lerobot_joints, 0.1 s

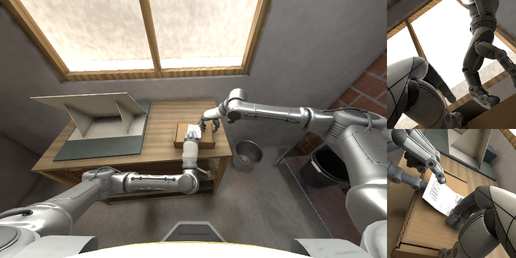R joints 62 51 -70 111 75 -50 0, 606 -80 861, -1 -4 -100, 32 95 -4, 41, tips 14 22 134, 24 79 135, 6 79 135, -11 81 132. L joints 34 26 -78 120 109 92 -97, 551 5 876, 94 1 -34, -34 -1 -94, 9, tips 16 -33 134, 17 -68 136, 6 -47 80, -11 -43 71. Torso joints 693. Base. Head 1 48. Camera 133 1 1390, 67 1 -74, 1 -100 0
{"right_j1.pos": 62.4, "right_j2.pos": 51.2, "right_j3.pos": -70.4, "right_j4.pos": 111.1, "right_j5.pos": 74.8, "right_j6.pos": -49.9, "right_j7.pos": -0.1, "right_grip.pos": 39, "right_thumb_x.pos": 13.9, "right_thumb_y.pos": 22.2, "right_thumb_z.pos": 133.7, "right_index_x.pos": 24.4, "right_index_y.pos": 79.5, "right_index_z.pos": 135.1, "right_middle_x.pos": 6.2, "right_middle_y.pos": 79.3, "right_middle_z.pos": 134.9, "right_ring_x.pos": -11.1, "right_ring_y.pos": 80.7, "right_ring_z.pos": 131.5, "left_j1.pos": 33.6, "left_j2.pos": 26.0, "left_j3.pos": -78.1, "left_j4.pos": 120.2, "left_j5.pos": 109.5, "left_j6.pos": 91.6, "left_j7.pos": -97.1, "left_grip.pos": 8, "left_thumb_x.pos": 15.6, "left_thumb_y.pos": -32.8, "left_thumb_z.pos": 134.2, "left_index_x.pos": 16.6, "left_index_y.pos": -68.3, "left_index_z.pos": 135.7, "left_middle_x.pos": 6.4, "left_middle_y.pos": -46.8, "left_middle_z.pos": 80.4, "left_ring_x.pos": -10.9, "left_ring_y.pos": -43.2, "left_ring_z.pos": 71.4, "t1.pos": 693.1, "forward.pos": 0.0, "left.pos": 0.0, "turn_left.pos": 0.0, "pan.pos": 0.5, "tilt.pos": 47.8}

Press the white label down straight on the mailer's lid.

{"right_j1.pos": 62.4, "right_j2.pos": 50.9, "right_j3.pos": -70.8, "right_j4.pos": 110.6, "right_j5.pos": 75.1, "right_j6.pos": -50.4, "right_j7.pos": -0.2, "right_grip.pos": 41, "right_thumb_x.pos": 13.8, "right_thumb_y.pos": 22.3, "right_thumb_z.pos": 133.7, "right_index_x.pos": 24.4, "right_index_y.pos": 79.7, "right_index_z.pos": 135.2, "right_middle_x.pos": 6.3, "right_middle_y.pos": 81.1, "right_middle_z.pos": 136.8, "right_ring_x.pos": -11.1, "right_ring_y.pos": 80.7, "right_ring_z.pos": 131.5, "left_j1.pos": 33.6, "left_j2.pos": 25.9, "left_j3.pos": -78.0, "left_j4.pos": 120.1, "left_j5.pos": 109.5, "left_j6.pos": 91.6, "left_j7.pos": -97.1, "left_grip.pos": 7, "left_thumb_x.pos": 15.7, "left_thumb_y.pos": -33.5, "left_thumb_z.pos": 134.0, "left_index_x.pos": 16.6, "left_index_y.pos": -66.3, "left_index_z.pos": 135.7, "left_middle_x.pos": 6.3, "left_middle_y.pos": -46.9, "left_middle_z.pos": 80.6, "left_ring_x.pos": -10.9, "left_ring_y.pos": -43.2, "left_ring_z.pos": 71.5, "t1.pos": 692.8, "forward.pos": 0.0, "left.pos": -0.2, "turn_left.pos": 0.0, "pan.pos": 0.5, "tilt.pos": 47.7}
